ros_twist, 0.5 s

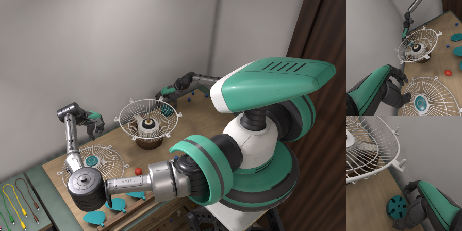R 652 -199 66, 0 1 -100, 87 49 0, 80, tips 15 -1 124, 24 94 125, 6 94 125, -10 40 66, -21 39 60. L 529 272 234, 0 1 -100, -50 87 1, 26, tips 15 -26 124, 24 -67 125, 6 -67 125, -10 -40 66, -21 -39 59. Base. Camera -349 637 1159, 56 -49 -67, -64 -77 4

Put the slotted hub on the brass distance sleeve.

right_twist: {linear: {x: 0.000, y: -0.004, z: -0.019}, angular: {x: 0.00, y: 0.00, z: 0.00}}
right_gripper: {position: 0.080}
right_thumb: {thumb_x: 0.000, thumb_y: 0.000, thumb_z: 0.000}
right_index: {index_x: 0.000, index_y: 0.000, index_z: 0.000}
right_middle: {middle_x: 0.000, middle_y: 0.000, middle_z: 0.000}
right_ring: {ring_x: 0.000, ring_y: 0.000, ring_z: 0.000}
right_little: {little_x: 0.000, little_y: 0.000, little_z: 0.000}
left_twist: {linear: {x: 0.000, y: 0.000, z: 0.000}, angular: {x: 0.00, y: 0.00, z: 0.00}}
left_gripper: {position: 0.026}
left_thumb: {thumb_x: 0.000, thumb_y: 0.000, thumb_z: 0.000}
left_index: {index_x: 0.000, index_y: 0.000, index_z: 0.000}
left_middle: {middle_x: 0.000, middle_y: 0.000, middle_z: 0.000}
left_ring: {ring_x: 0.000, ring_y: 0.000, ring_z: 0.000}
left_little: {little_x: 0.000, little_y: 0.000, little_z: 0.000}
cmd_vel: {linear: {x: 0.000, y: 0.000}, angular: {z: 0.000}}
